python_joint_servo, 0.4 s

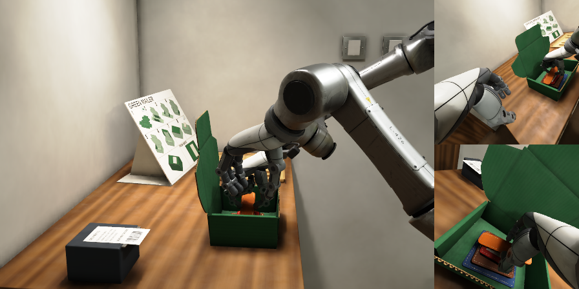R joints 57 27 -81 106 21 -86 94, 604 15 57, 1 -1 -100, 100 -1 1, 15, tips 16 29 122, 18 72 124, 7 49 68, -11 47 60. L joints 19 36 6 124 61 -92 13, 574 304 203, -3 -27 -96, -91 41 -9, 40, tips 14 -22 134, 25 -79 135, 7 -79 135, -11 -79 131. Torso joints 779. Base. Camera 538 1118 463, 12 -97 -22, -99 -13 -1
right.servo_j([0.999, 0.476, -1.406, 1.854, 0.373, -1.504, 1.647])
right.gripper.move(0.015)
right.move_thumb(0.016, 0.029, 0.122)
right.move_index(0.018, 0.072, 0.124)
right.move_middle(0.007, 0.049, 0.068)
right.move_ring(-0.011, 0.047, 0.060)
left.servo_j([0.326, 0.634, 0.097, 2.165, 1.057, -1.613, 0.225])
left.gripper.move(0.040)
left.move_thumb(0.014, -0.022, 0.134)
left.move_index(0.025, -0.079, 0.135)
left.move_middle(0.007, -0.079, 0.135)
left.move_ring(-0.011, -0.079, 0.131)
torso.move(0.779)
base.move(0.000, 0.000, 0.000)

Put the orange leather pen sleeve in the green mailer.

right.servo_j([0.970, 0.470, -1.421, 1.823, 0.331, -1.468, 1.655])
right.gripper.move(0.000)
right.move_thumb(0.016, 0.035, 0.121)
right.move_index(0.019, 0.066, 0.122)
right.move_middle(0.007, 0.049, 0.067)
left.servo_j([0.326, 0.634, 0.098, 2.164, 1.058, -1.612, 0.224])
left.gripper.move(0.041)
